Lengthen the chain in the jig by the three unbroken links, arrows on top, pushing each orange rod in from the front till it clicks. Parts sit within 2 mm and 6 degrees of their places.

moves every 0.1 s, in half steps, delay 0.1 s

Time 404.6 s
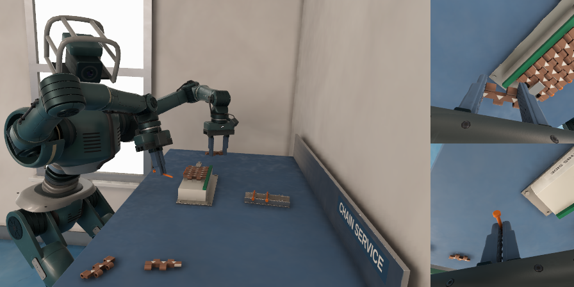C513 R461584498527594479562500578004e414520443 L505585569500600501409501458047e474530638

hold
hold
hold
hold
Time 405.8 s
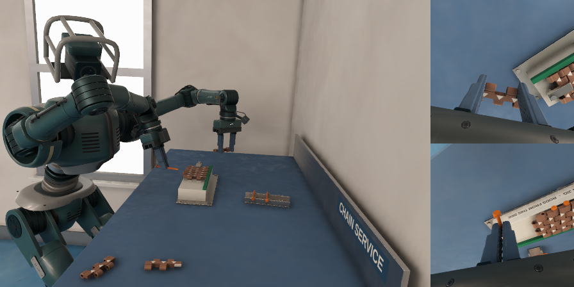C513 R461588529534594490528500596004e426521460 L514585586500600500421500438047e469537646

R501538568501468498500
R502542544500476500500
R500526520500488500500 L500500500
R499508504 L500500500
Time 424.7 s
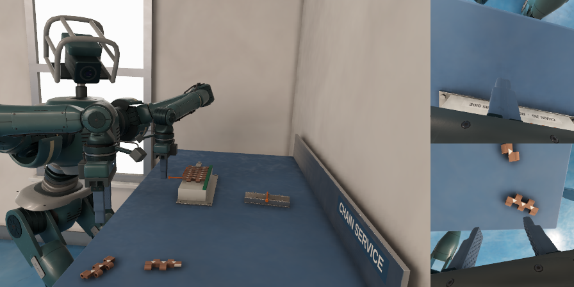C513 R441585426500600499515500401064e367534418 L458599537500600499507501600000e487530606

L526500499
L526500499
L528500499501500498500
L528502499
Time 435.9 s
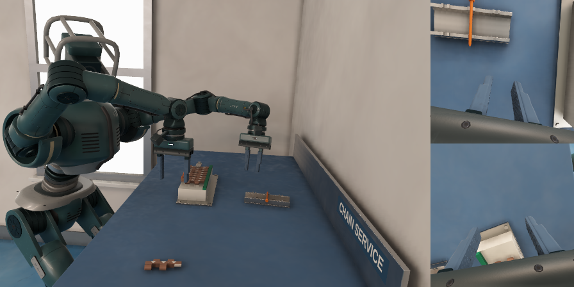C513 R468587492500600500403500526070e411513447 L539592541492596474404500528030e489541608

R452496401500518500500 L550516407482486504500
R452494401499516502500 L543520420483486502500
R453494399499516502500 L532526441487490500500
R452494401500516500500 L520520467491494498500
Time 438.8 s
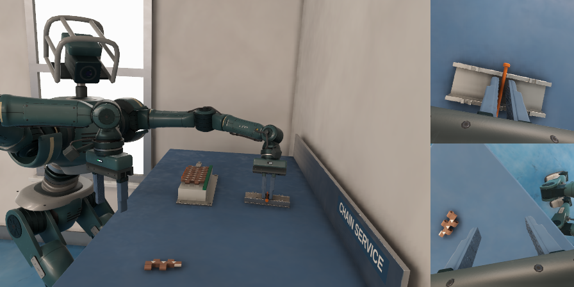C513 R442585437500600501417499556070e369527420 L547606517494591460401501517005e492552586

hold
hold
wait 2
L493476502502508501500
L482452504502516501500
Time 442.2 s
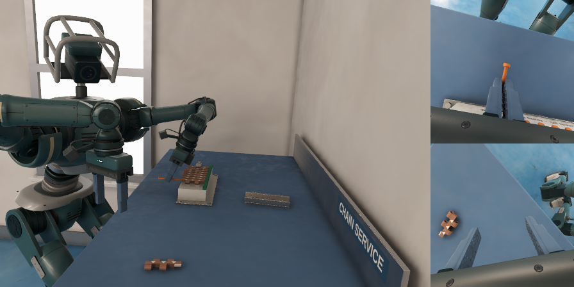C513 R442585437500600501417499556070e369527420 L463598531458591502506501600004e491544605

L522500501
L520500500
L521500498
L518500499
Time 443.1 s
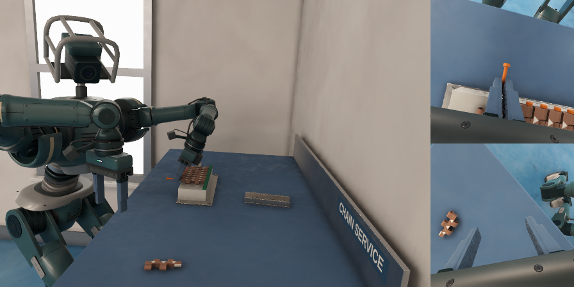C513 R442585437500600501417499556070e369527420 L469599531458591502506501600004e491545605

hold
hold
hold
L487498500
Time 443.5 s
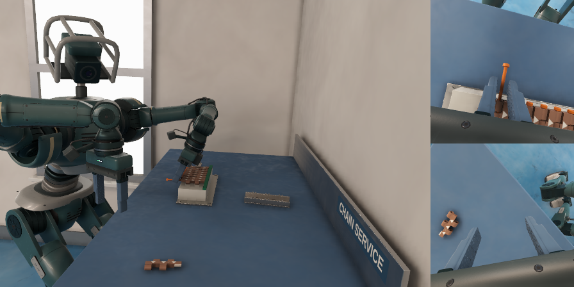C513 R442585437500600501417499556070e369527420 L469599531458591502506501600017e491545605

L463496502
L448496503
L444496505
L456498502500500500483
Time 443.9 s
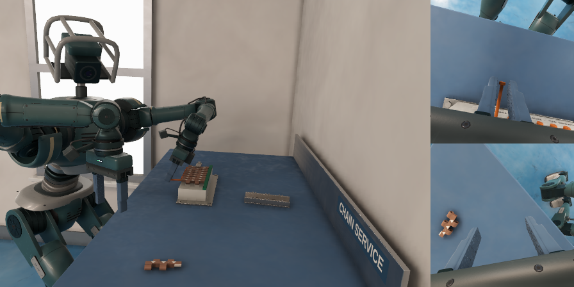C513 R442585437500600501417499556070e369527420 L460598532458591502506501600017e491545605

L477498500
L496498499
L504500501
L513502500499500494500e497488500
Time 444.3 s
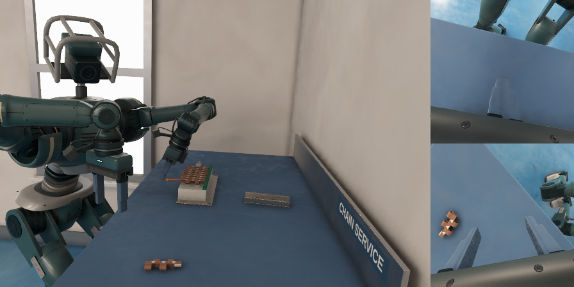C513 R442585437500600501417499556070e369527420 L456597532458591502506501600000e491544605

L521502498499500482500
L527502498499500474500
L530504497498500473500
L534506498499500472500
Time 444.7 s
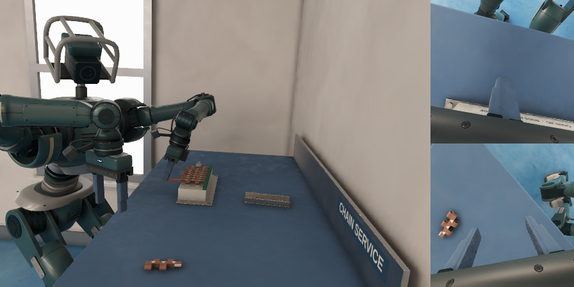C513 R442585437500600501417499556070e369527420 L461598531473596501507501600000e490540605

L534504498499500472500
L532504497499500472500
L530502497497500470500
L526502499498500479500
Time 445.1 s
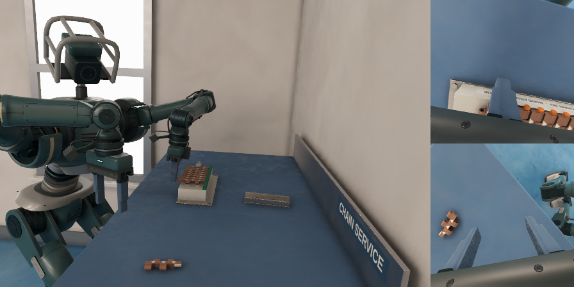C513 R442585437500600501417499556070e369528420 L468599531495600500507501600000e489536604

L517500500499498492500
L513500500
L511500498
L516500499
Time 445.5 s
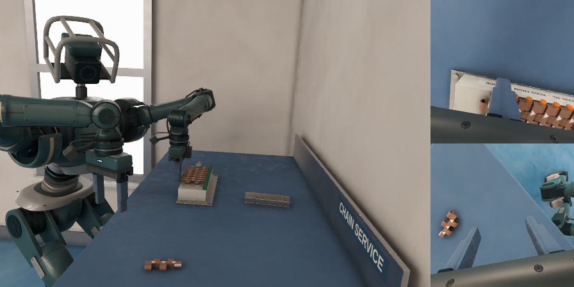C513 R442585437500600501417500556070e369527420 L471599531498600499506501600000e489536604

L518502499
L521502498500500497500
hold
hold
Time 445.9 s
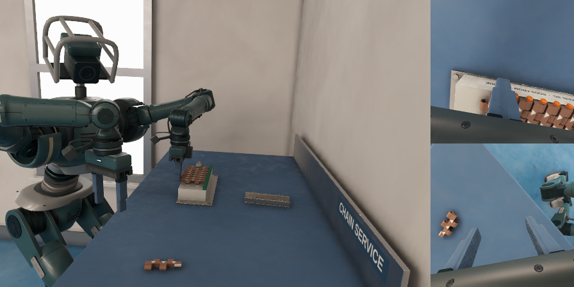C513 R441585437500600500417500556070e369527420 L471599531497600500507501600000e489536604

L507502500
L494498501
L489480504500496497500
L490458513500492497540e490472513
L511446536501482498540e485472544
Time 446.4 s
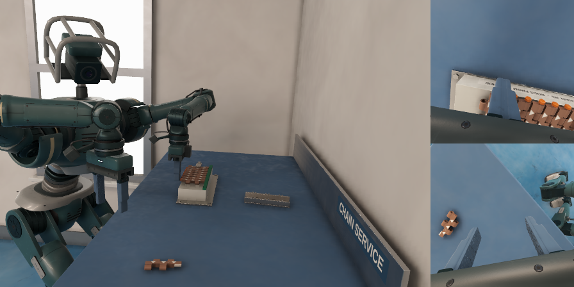C513 R442585437500600501417499556070e369527420 L470596532499600499505501600000e488533606

L530446560500474500540e479484572
L542454577500470500540e475498586
L546460585502470501540e471506588
L546466588502470501539e468512586
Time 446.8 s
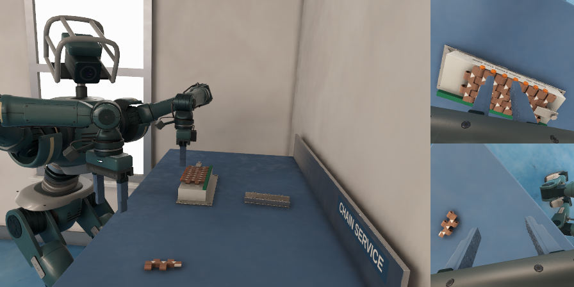C513 R442585437500600501417499556070e369527420 L475586543500600499488501599031e484531618

L546468588501470498500e465516579
L546466588501470498500e464520571
L546468585502470501500e464518561
L538474569502474501500
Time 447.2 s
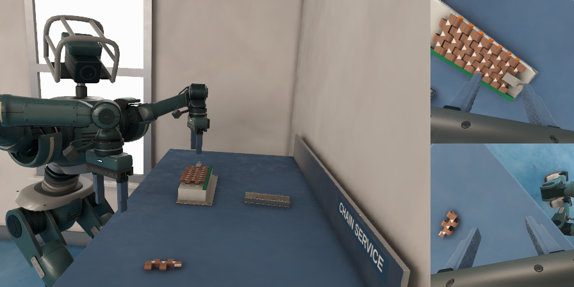C513 R442585437500600501417499556070e369527420 L487577565500600499463501593070e474536640

L529480552503482500500
L517490528501490498500
hold
L500500500
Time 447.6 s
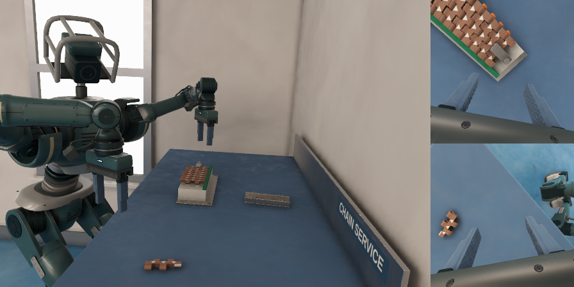C513 R442585437500600501417499556070e369527420 L492574574499600499452500588070e471538644

hold
E502500
E517504
E546511
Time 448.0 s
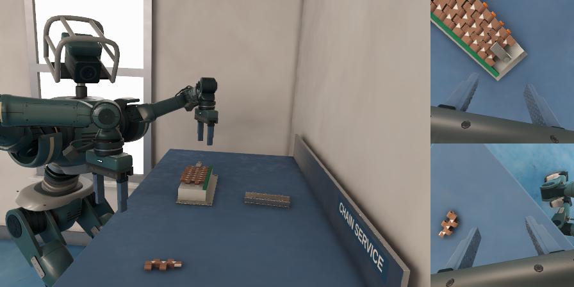C513 R442585437500600501417499556070e369527420 L492574574500600499452500588070e471538644

E580519
E610526
E628530
E632531
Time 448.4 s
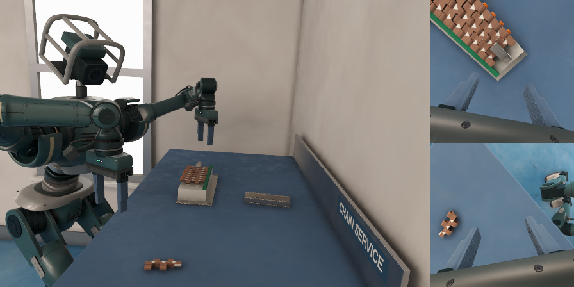C513 R442585437500600501417499556070e369527420 L492574574500600499452500588070e471538644

E621528
E595522
E559513
hold
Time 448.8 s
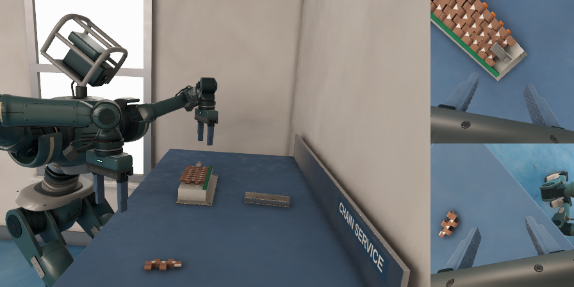C513 R442585437500600501417499556070e369527420 L492574574500600499452500588070e471538644

hold
hold
hold
hold
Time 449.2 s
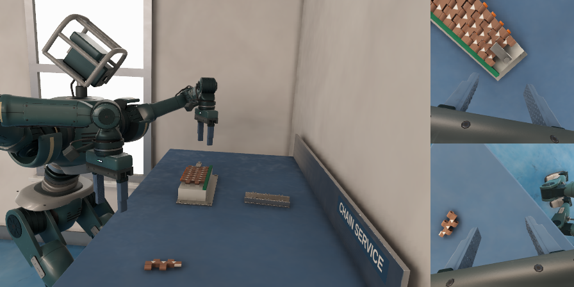C513 R442585437500600501417499556070e369527420 L492574574500600500452500588070e471538644

hold
hold
hold
hold
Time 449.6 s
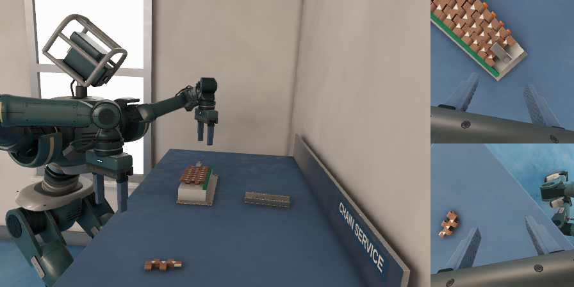C513 R442585437500600501417499556070e369527420 L492574574500600499452500588070e471538644

hold
hold
hold
hold
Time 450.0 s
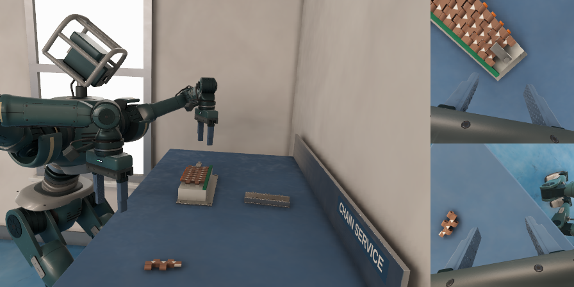C513 R442585437500600501417499556070e369527420 L492574574500600499452500588070e471538644

done
